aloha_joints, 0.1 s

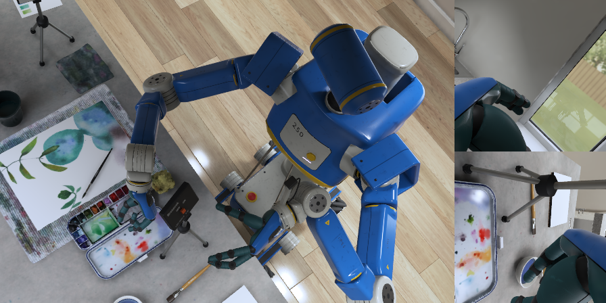R joints 52 43 -24 96 -112 82 102, 662 -155 952, 68 -12 -72, -19 92 -34, 12, tips 15 27 124, 15 66 125, 6 44 75. L joints 74 54 -27 125 36 -85 140, 579 63 1278, 64 -75 -16, -76 -65 -1, 96, tips 15 12 123, 21 -106 124, 4 -106 125. Torso joints 507. Base. Camera 880 187 2393, -36 -20 -91, -73 67 14
[1.296, 0.947, -0.472, 2.181, 0.623, -1.483, 2.442, 1.00, 0.015, 0.012, 0.123, 0.021, -0.106, 0.124, 0.004, -0.106, 0.125, 0.911, 0.756, -0.415, 1.680, -1.948, 1.440, 1.780, 0.13, 0.015, 0.027, 0.124, 0.015, 0.066, 0.125, 0.006, 0.044, 0.075, 0.507, 0.000, 0.000, 0.000]

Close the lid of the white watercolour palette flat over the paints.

[1.295, 0.947, -0.472, 2.181, 0.623, -1.482, 2.442, 1.00, 0.015, 0.012, 0.123, 0.021, -0.106, 0.124, 0.004, -0.106, 0.125, 0.879, 0.645, -0.398, 1.597, -1.979, 1.395, 2.007, 0.13, 0.015, 0.027, 0.124, 0.015, 0.066, 0.125, 0.006, 0.044, 0.074, 0.507, 0.000, 0.000, 0.000]
